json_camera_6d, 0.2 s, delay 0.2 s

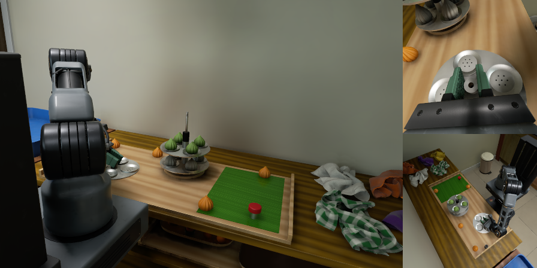R -320 100 1009, 83 55 -1, -20 28 -94, 24. Base. Camera 466, 7 -95 -30
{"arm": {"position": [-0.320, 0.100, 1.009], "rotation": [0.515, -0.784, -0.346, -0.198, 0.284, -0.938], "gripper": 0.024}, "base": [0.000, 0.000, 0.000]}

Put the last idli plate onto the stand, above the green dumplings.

{"arm": {"position": [-0.317, 0.083, 1.004], "rotation": [0.515, -0.786, -0.342, -0.189, 0.285, -0.940], "gripper": 0.000}, "base": [0.000, 0.000, 0.000]}
